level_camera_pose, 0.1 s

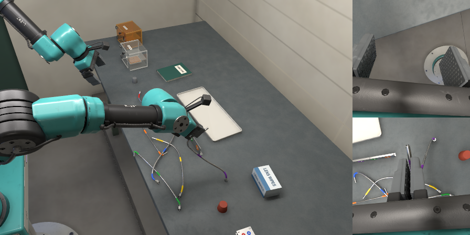R 96 726 714, 63 74 24, 39 -4 -92, 4. L -284 759 1058, 45 88 15, -5 20 -98, 94. Camera 953, 3 69 73, 100 -4 0
R524682429563574524539496408004 L429690515545588515495520402094

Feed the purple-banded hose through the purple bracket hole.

R520688440563573526539498408000
